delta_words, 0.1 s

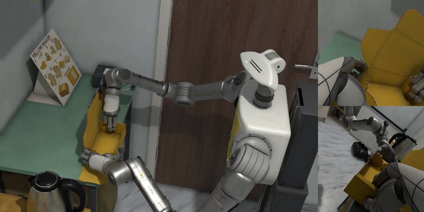R -106 1308 1628, -1 99 -10, -10 -10 -99, 3, tips 18 43 132, 24 63 135, 8 62 134, -11 46 60. L -134 1306 1446, 13 45 88, 99 -3 -13, 104, tips 9 10 131, 27 -123 127, 10 -124 129, -12 -117 128. Base. Camera 1347, 5 58 81, 100 -8 0

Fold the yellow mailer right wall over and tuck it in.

R left 1 up 2 away 3 tipnear 2 close 3t495526487i498483492m498486493r500500500 L left 1 down 7 near 1 ccw 1 close 1t500465502i497516505m497515503r501502500 B500500500
